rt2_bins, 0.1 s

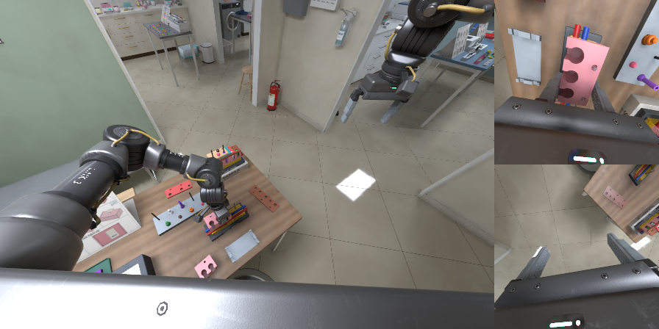R 561 -337 1316, 0 0 -100, 0 100 0, 110. L 396 132 914, 0 0 -100, 80 61 0, 54. Base. Camera 126 3 1620, 62 3 -78, 4 -100 0

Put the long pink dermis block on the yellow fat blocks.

0 128 128 128 128 128 128 0 128 128 122 128 128 128 156 128 128 128
